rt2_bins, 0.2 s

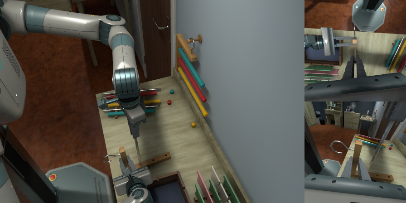R 410 -193 113, -9 89 -45, 99 10 0, 19. L 470 -183 263, -1 0 -100, -22 97 0, 9. Base. Camera 428 -739 1029, 14 66 -74, 96 -27 -6

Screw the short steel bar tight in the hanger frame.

0 128 128 128 128 128 128 255 127 128 128 128 128 46 255 128 128 128
